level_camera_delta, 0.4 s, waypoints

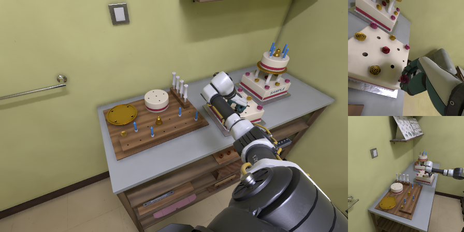R 301 583 633, 1 100 0, 99 -1 17, 19, tips 15 29 124, 24 64 125, 6 63 125, -10 43 56, -22 42 51. Base. Head -41 44. Camera 717, 0 70 72, 100 0 0

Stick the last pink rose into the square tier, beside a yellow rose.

R501511500500500500485t501513496i499494498m500494498r500499500l500500500 B500500500 E500500
